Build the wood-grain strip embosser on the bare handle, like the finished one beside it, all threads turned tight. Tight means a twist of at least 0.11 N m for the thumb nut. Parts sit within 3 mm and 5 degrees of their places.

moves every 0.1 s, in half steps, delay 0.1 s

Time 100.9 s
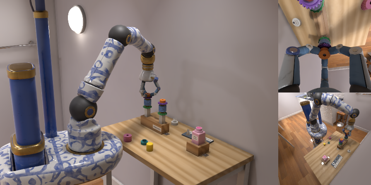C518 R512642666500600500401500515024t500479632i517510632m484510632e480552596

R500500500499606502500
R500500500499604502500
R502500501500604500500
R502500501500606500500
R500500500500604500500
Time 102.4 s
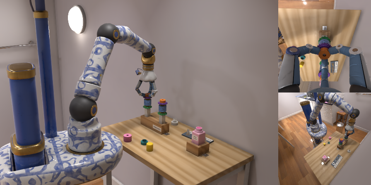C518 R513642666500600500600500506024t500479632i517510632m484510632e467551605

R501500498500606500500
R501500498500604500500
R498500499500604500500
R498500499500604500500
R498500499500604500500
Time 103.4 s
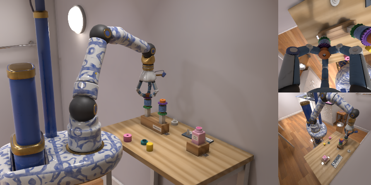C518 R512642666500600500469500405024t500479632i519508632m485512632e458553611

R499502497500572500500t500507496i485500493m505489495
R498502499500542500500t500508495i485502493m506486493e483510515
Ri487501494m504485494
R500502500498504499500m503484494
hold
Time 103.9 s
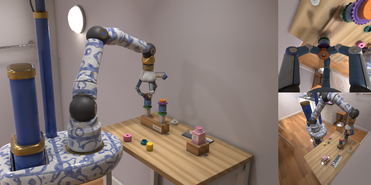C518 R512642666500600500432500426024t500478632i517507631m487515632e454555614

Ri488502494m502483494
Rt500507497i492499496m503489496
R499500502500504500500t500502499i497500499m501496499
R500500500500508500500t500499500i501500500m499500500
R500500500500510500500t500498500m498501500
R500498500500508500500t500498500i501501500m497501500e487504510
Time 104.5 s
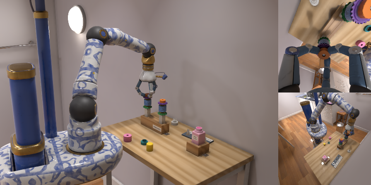C518 R512642666500600500431499428025t500477632i518507632m488516632e454556615

R500486500t500498500i501502500m497501500e486502508
R500468500t500495500i506505500m493502500e488496498
R499450497503496497500t500491502i510508502m488502502e489486483
R498440495504488495500t500489507i514510509m484504509
R493442491505478491500t500486513i511508511m484504513
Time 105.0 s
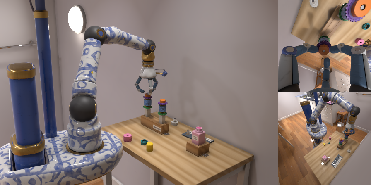C518 R512636666500600501429501430039t500471633i523512632m480518632e451555614

R492452488509470488500t500491510i509506510m488503510
R489460483511466487500m494501505
R487466478511464487500t500499501
R484472475510464485500t500499500i501501501
R482476474510466485500t500500499
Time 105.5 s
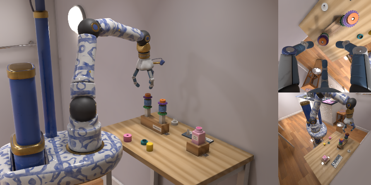C518 R510623662509599511451514414069t500458646i537521645m463522645e447545600

R479480471509468487500t500499500
R480484469509470488500
R481490471508474490500
R484496475505480493500
R488498480503486497500
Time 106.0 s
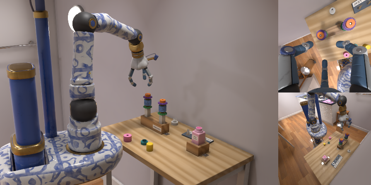C518 R505619655516596523480526406070t500457645i538522645m463522645e447537578

R491498486503492497500
R493498491501496498500
R496498494500498500500
R499500497500498500500
hold
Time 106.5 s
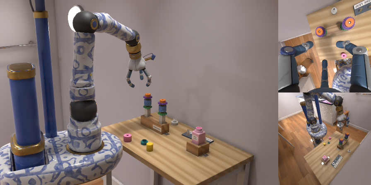C518 R503618651517595527488529405070t500457645i538522645m463522645e449536569

hold
hold
hold
hold
hold
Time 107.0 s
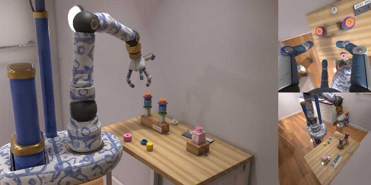C518 R503618651517595527489529405070t500457645i538522645m463522645e449536569

hold
hold
hold
hold
hold
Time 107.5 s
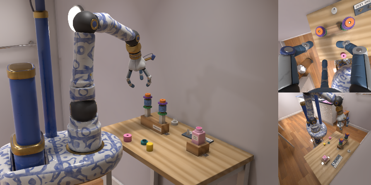C518 R503618651517595527489529405070t500457645i538522645m463522645e449536569

done
